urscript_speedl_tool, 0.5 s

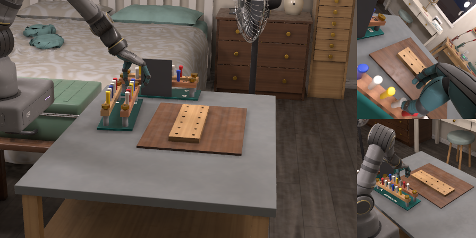R -127 545 1828, -1 100 0, 99 1 -11, 38, tips 13 13 105, 18 64 106, 4 64 106. Base. Camera 662, 1 34 94, 100 -2 0

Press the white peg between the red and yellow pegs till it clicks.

speedl(in_tool([-0.011, -0.022, -0.134, 0.00, 0.00, 0.00]), a=5)
rq_move(125)
set_thumb([0.000, 0.008, 0.000])
set_index([0.000, 0.000, 0.000])
set_middle([0.000, 0.000, 0.000])
set_base([0.000, 0.000, 0.000])
